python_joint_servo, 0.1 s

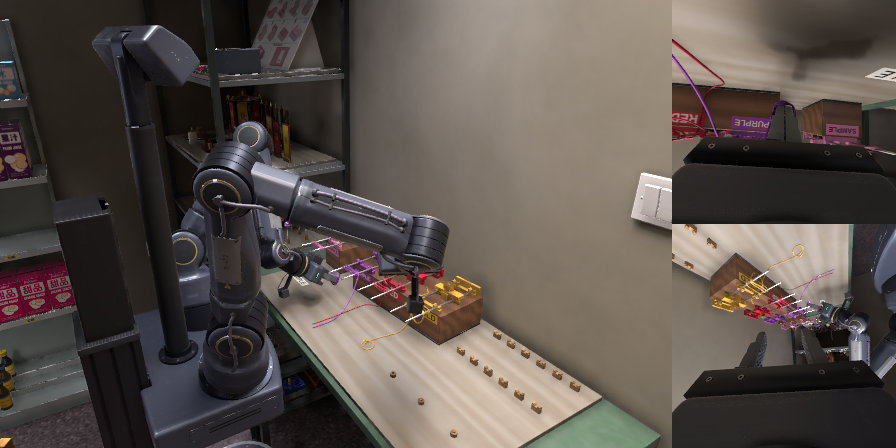R joints 27 -4 -10 101 35 83 -109, 369 -318 1081, 37 70 -62, -89 46 -1, 50. L joints -18 43 18 137 -128 67 147, 435 73 865, 82 5 -57, -7 100 0, 0. Torso joints 451. Base. Camera -165 -977 1522, 47 80 -37, 86 -51 -2
right.servo_j([0.478, -0.062, -0.182, 1.761, 0.605, 1.445, -1.909])
right.gripper.move(0.050)
left.servo_j([-0.306, 0.746, 0.314, 2.399, -2.235, 1.175, 2.564])
left.gripper.move(0.000)
torso.move(0.451)
base.move(0.000, 0.000, 0.000)

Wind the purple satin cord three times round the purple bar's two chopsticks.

right.servo_j([0.478, -0.063, -0.183, 1.761, 0.605, 1.447, -1.911])
left.servo_j([-0.387, 0.884, 0.336, 2.313, -2.180, 1.252, 2.589])
